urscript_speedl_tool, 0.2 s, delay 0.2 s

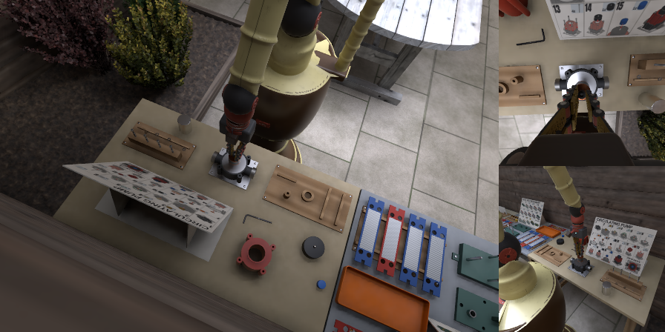R 23 816 426, 0 100 0, -92 0 39, 15. Base. Camera 1756, 8 91 42, 100 -8 0

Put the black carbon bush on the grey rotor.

speedl(in_tool([-0.002, 0.001, 0.024, 0.00, 0.00, 0.00]), a=5)
rq_move(239)
set_base([0.000, 0.000, 0.00])
